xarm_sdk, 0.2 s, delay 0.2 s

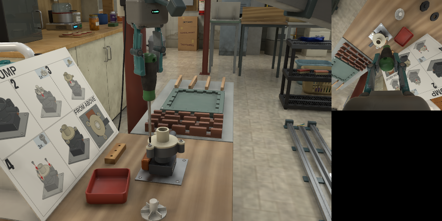R 848 420 268, 0 0 -100, 62 78 0, 32. Base. Camera 678 1035 407, 20 -92 -35, -98 -21 0
arm.set_servo_cartesian([848.0, 419.6, 267.7, -179.8, 0.1, 141.4])
arm.set_gripper_position(285)
base.move(0.0, 0.0, 0.0)

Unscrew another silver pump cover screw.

arm.set_servo_cartesian([847.5, 420.5, 262.8, -180.0, -0.2, 97.0])
arm.set_gripper_position(1)
base.move(0.0, -0.2, 0.0)
